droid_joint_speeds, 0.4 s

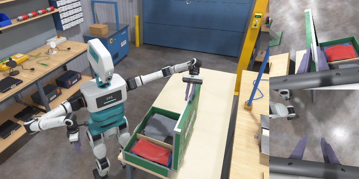R joints 91 76 -69 127 -76 107 -17, 331 -320 267, 0 0 -100, 94 -34 0, 45. L joints 125 66 -91 61 -54 93 -52, 531 411 499, 46 -59 -66, -84 -54 -10, 17. Torso joints 396. Base. Camera 1282 -394 1319, -72 39 -57, 50 87 -4

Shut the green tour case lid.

[0.00, 0.00, 0.00, 0.00, 0.00, 0.00, 0.00, 0.65, 0.02, 0.04, 0.01, 0.10, 0.01, 0.02, 0.09, 0.90, 0.000, 0.000, 0.000, 0.000]
